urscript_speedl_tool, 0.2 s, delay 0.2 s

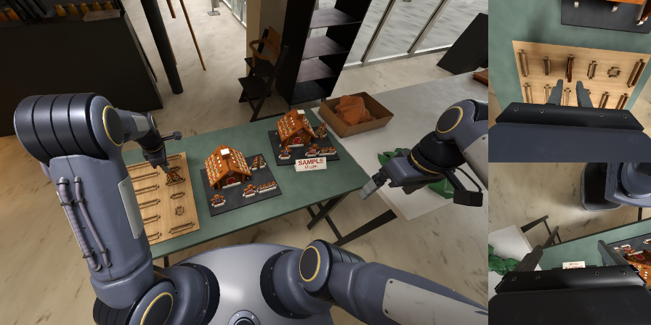R 362 418 214, 0 100 0, -99 0 -12, 110. L -312 604 419, 0 100 0, 32 0 -95, 26. Base. Camera 1537, 0 81 59, 100 0 0

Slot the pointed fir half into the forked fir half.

speedl(in_tool([0.000, 0.000, 0.000, 0.00, 0.00, 0.00]), a=5) # right
rq_move(0) # right
speedl(in_tool([0.001, 0.000, 0.046, 0.00, 0.00, 0.00]), a=5) # left
rq_move(196) # left
set_base([0.000, 0.000, 0.00])
